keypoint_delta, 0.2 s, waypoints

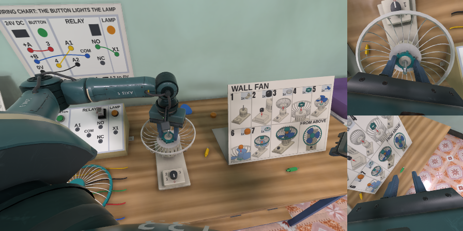R 418 327 223, 36 79 50, 82 0 -58, 36. L -19 439 392, 1 100 1, -97 0 26, 45. Base. Head 34 41. Camera 545, 0 66 75, 100 0 0

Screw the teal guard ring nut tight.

R500500500 L500500500481500504519500496 B500500500
